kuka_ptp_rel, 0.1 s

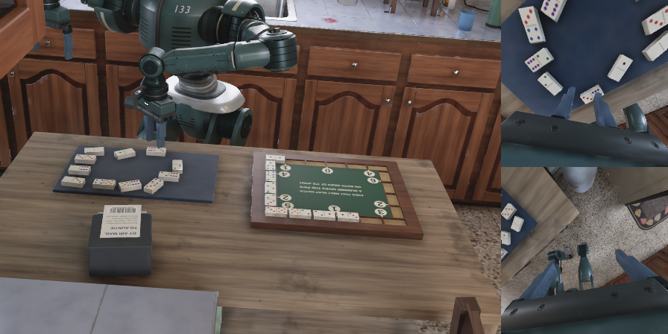R joints 120 53 -97 119 -66 97 -114, 364 -203 1063, 0 0 -100, 0 -100 0, 110. L joints 105 45 -108 116 -83 79 51, 400 170 917, -1 0 -100, -30 -95 0, 35. Torso joints 352. Base. Camera 1523 1001 1647, -78 -38 -50, -48 88 7

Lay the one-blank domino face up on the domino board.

R: PTP_REL {A1 0.03, A2 -0.08, A3 0.02, A4 0.01, A5 0.03, A6 0.01, A7 0.09}
L: PTP_REL {A1 -1.17, A2 -3.57, A3 0.54, A4 -2.76, A5 -0.33, A6 -0.46, A7 -1.93}
